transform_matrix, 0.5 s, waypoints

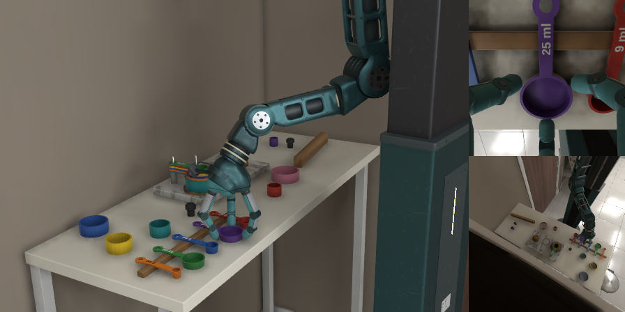R 218 227 22, 0 0 -100, -37 -93 0, 59, tips 0 -38 152, 32 19 152, -33 19 152. Base. Camera -588 1151 590, 62 -72 -31, -77 -64 -3
matrix: 0.928 -0.372 -0.003 0.218 -0.372 -0.928 -0.002 0.227 -0.002 0.003 -1.000 0.022; gripper: 0.059; thumb: 0.000 -0.038 0.152; index: 0.032 0.019 0.152; middle: -0.033 0.019 0.152
base: 0.000 0.000 0.000

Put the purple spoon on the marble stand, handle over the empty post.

matrix: 0.928 -0.372 -0.002 0.218 -0.372 -0.928 0.000 0.227 -0.002 0.001 -1.000 0.022; gripper: 0.037; thumb: 0.000 -0.027 0.150; index: 0.020 0.012 0.149; middle: -0.020 0.012 0.149
